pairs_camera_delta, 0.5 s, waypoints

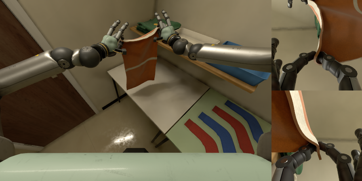R 147 -401 604, -35 -77 53, -11 -53 -84, 0, tips 0 -10 145, 23 78 145, 0 7 148, -23 78 145. L -76 -271 510, 43 -63 65, -13 67 73, 0, tips 0 10 145, 23 -78 145, 0 -7 148, -23 -78 145. Base. Head 0 53. Camera 1544, 0 -60 -80

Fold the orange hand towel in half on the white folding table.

R: position x=+0 y=+1 z=-3 rotation rx=+0.2 ry=+0.0 rz=-0.1 thumb thumb_x=+0 thumb_y=+33 thumb_z=-22 index index_x=+0 index_y=+0 index_z=+0 middle middle_x=+0 middle_y=-49 middle_z=-42 ring ring_x=+0 ring_y=+0 ring_z=+0 | L: position x=+0 y=+1 z=-2 rotation rx=+0.1 ry=+0.0 rz=+0.0 grip=+1 thumb thumb_x=+0 thumb_y=-34 thumb_z=-23 index index_x=+0 index_y=+0 index_z=+0 middle middle_x=+0 middle_y=+48 middle_z=-42 ring ring_x=+0 ring_y=-1 ring_z=+0 | base forward=+36 left=-13 turn_left=+4.2 | head pan=-0.1 tilt=+0.0
